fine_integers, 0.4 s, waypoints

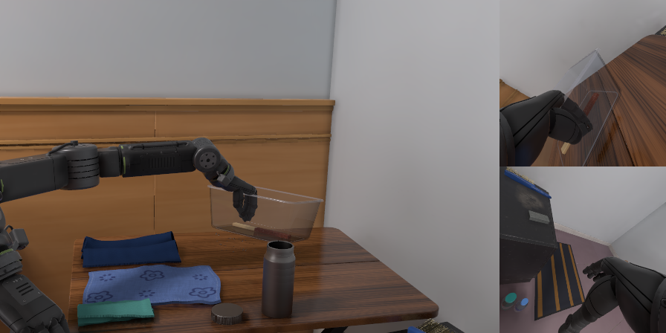R 406 65 697, 0 0 -100, 100 0 0, 81, tips 13 -10 103, 18 89 104, 3 90 105, -11 90 102, -24 88 86. L 376 824 682, 6 10 -99, -59 -80 -11, 0, tips 17 -37 102, 16 -47 104, 4 -41 105, -10 -41 102, -23 -42 92. Camera 877 -448 1098, -36 91 -21, 93 37 5
40596,6464,69675,-22227,-22192,40,8060,1252,-1035,10329,1776,8898,10427,330,8962,10528,-1055,8989,10218,-2367,8784,8577,37597,82435,68198,-28804,9445,-413,0,1696,-3692,10240,1636,-4656,10443,413,-4100,10484,-1048,-4066,10245,-2287,-4249,9189

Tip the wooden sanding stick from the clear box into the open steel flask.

40586,6452,69678,-22226,-22192,15,8060,1252,-1034,10330,1776,8897,10428,330,8961,10529,-1056,8989,10218,-2367,8783,8577,37130,81455,68790,-28693,10390,-343,0,993,-6392,8440,1658,-2655,9346,420,-3102,9869,-1048,-4059,10246,-2281,-4314,9190
